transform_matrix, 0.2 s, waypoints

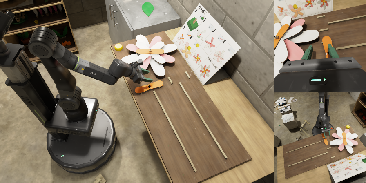R 506 147 904, 69 35 -63, 41 -91 -5, 52. Base. Camera 541 -619 1873, -7 56 -83, 99 14 1
matrix: 0.593 0.415 0.691 0.506 0.226 -0.908 0.352 0.147 0.773 -0.053 -0.632 0.904; gripper: 0.052
base: 0.000 0.000 0.000

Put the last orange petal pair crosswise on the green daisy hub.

matrix: 0.642 0.465 0.609 0.505 0.305 -0.884 0.354 0.118 0.703 -0.041 -0.710 0.891
